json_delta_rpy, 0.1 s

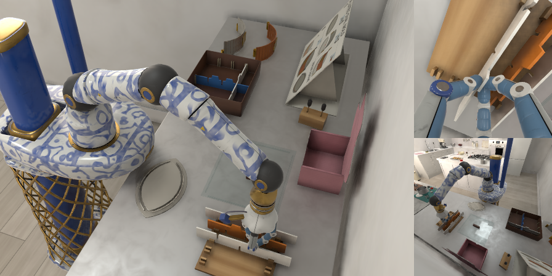R 637 -168 61, -1 -10 -100, 2 99 -10, 0, tips 0 -9 145, 4 5 145, -6 5 144. Base. Camera 730 -776 1064, -25 66 -71, 94 35 -1

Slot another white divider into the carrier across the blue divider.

{"arm": {"position": {"x": -0.3, "y": 1.2, "z": 12.8}, "grip": 0.24, "index": {"index_x": 0.8, "index_y": -0.3, "index_z": 1.4}}}
